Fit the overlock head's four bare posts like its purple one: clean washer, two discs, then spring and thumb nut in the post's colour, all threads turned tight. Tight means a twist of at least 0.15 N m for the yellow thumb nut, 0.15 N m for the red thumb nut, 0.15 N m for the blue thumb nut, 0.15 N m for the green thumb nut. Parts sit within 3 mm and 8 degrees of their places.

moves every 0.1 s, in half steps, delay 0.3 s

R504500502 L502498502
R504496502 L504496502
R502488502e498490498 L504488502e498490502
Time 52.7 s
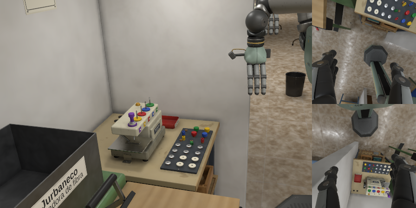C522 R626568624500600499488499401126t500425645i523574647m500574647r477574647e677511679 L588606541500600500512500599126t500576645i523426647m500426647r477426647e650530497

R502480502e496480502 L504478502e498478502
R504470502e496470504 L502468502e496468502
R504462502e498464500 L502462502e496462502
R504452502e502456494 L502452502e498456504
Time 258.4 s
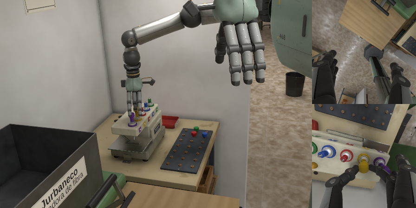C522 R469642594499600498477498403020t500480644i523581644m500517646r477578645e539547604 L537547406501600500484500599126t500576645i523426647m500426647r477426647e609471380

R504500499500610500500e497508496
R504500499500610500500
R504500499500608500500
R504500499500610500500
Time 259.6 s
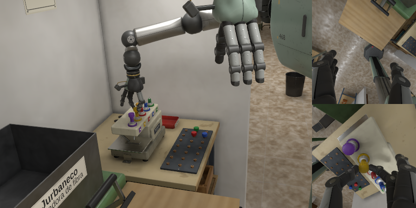C522 R469642595498600501444498583021t500480644i523581644m500519646r477578645e540554603 L537547406501600500484500599126t500576645i523426647m500426647r477426647e609471380

R502498498500398500500t500497500m500502500
R502498498500396500500t500496500m500502500
R504496497500394500500t500497500m500503500
R504496499500394500500t500499500m500501500
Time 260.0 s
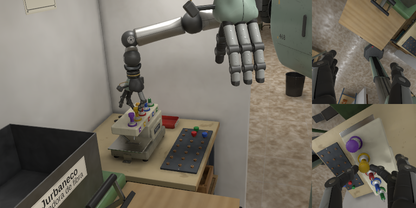C522 R469643595498600501413498550024t500478645i523581644m500521646r477578645e540552604 L537547406501600500484500599126t500576645i523426647m500426647r477426647e609472380

R502496500500394500500i500505497m500501500r500506497e493476493
R502498500500392500500t500499500i500512493m500501500r500513493
R502496500500392500500i500516489r500514492e490476490
R504498499500394500500i500515489m500501501r500513492
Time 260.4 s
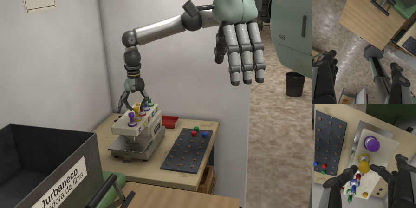C522 R469643595498600500404498473030t500475645i523581644m500523646r477578645e539549605 L537547406501600500484500599126t500576645i523426647m500426647r477426647e609471380

R502496500498394500500i500509493r500511492
R504498499500394500500i500507494r500509494
R504498499500394500500r500507495
R502496500500394500500r500505496
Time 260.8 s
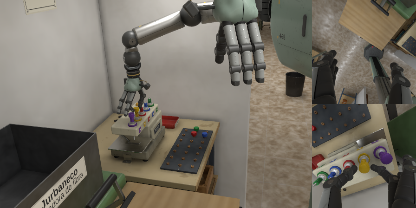C522 R469643595499600498453498412031t500474645i523597634m500524646r477593637e538544604 L537547406501600500484500599126t500576645i523426647m500426647r477426647e609471380

R502498500500394500500
R502498500500396500500i500501499
R504498499500394500500r500503497
R502496498500394500500
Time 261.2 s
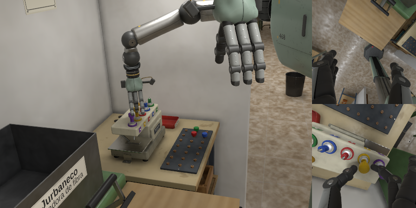C522 R469642595500600498531498405032t500474645i523602630m500524647r477601630e537542602 L537547406501600500484500599126t500576645i523426647m500426647r477426647e609471380

R504498499500392500500
R502496500500396500500
R504498499500394500500
R502498500500394502500e495494495
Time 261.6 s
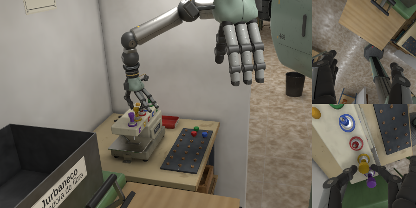C522 R469643595502600499590498456032t500474645i523602629m500524647r477600631e535538600 L537547406501600500484500599126t500576645i523426647m500426647r477426647e609471380

R504498499500394500500e497502494
R502496500500396500500e495506497
R502496500500394500500t500501500m500498500r500502498
R504498499500394500500t500504500m500495500e498502498
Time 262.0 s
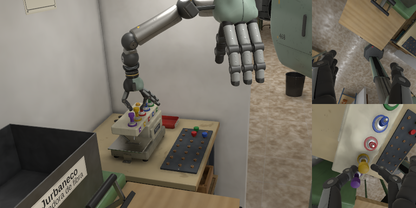C522 R469643595501600501594499534032t500474645i523602629m500524647r477601631e535536600 L537547406501600500484500599126t500576645i523426647m500426647r477426647e609471380

R502498498500398500500m500495500
R504500499500418500500t500504500m500495500
R504498497500440500500t500499500m500494500
R504498499500468500500t500499500m500498500
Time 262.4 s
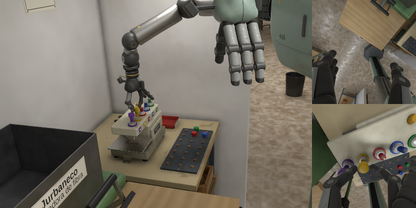C522 R469642595500600502541498591028t500476645i523602629m500522647r477600632e535536600 L537547406501600500484500599126t500576645i523426647m500426647r477426647e609471380

Rt500506499i500498502m500491497r500502498
Rt500512496i500496504m500483492r500499501
Rt500517494i500494505m500476489r500495504
R502496500500504500500i500494505r500493505
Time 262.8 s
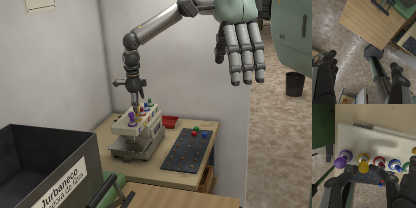C522 R469643595500600502505498600024t500476645i523602629m500519647r477600632e535534600 L537547406501600500484500599126t500576645i523426647m500426647r477426647e609471380

R502496500500528500500i500494505m500477490r500493505
R502496500500556500500i500494505r500493505
R502496500500582502500i500493505r500493504
R502498500500598502500i500493505r500493504
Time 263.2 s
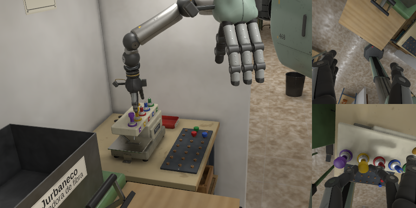C522 R469643595500600502508498600020t500479644i523597634m500517646r477594636e535535600 L537547406501600500484500599126t500576645i523426647m500426647r477426647e609471380

R502498500500606500500
R502496500500608500500i500495503r500494503
R502498500500606500500i500497501r500494503
R502498500500606500500
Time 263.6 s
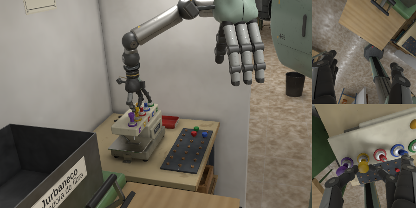C522 R469643595501600501566499575020t500479644i523590640m500517646r477586641e535539601 L537547406501600500484500599126t500576645i523426647m500426647r477426647e609471380

R502496500500606500500i500497501r500496502
R502498502500608500500i500495503r500497501
R502498502502606500500i500493503
R502498502502608500500
